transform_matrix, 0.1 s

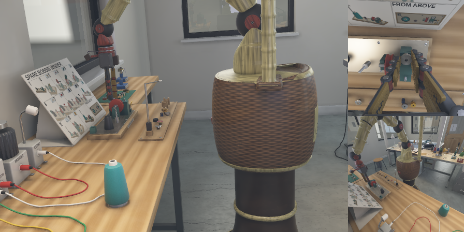R 633 6 111, 0 0 -100, 23 -97 0, 22. Base. Camera -76 1525 471, 27 -92 -28, -96 -26 -7
matrix: 0.973 0.231 0.004 0.633 0.231 -0.973 0.000 0.006 0.004 0.000 -1.000 0.111; gripper: 0.022
base: 0.000 0.000 0.000

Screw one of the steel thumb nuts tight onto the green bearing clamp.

matrix: 0.865 0.501 0.007 0.634 0.501 -0.865 -0.007 0.005 0.003 0.009 -1.000 0.111; gripper: 0.037
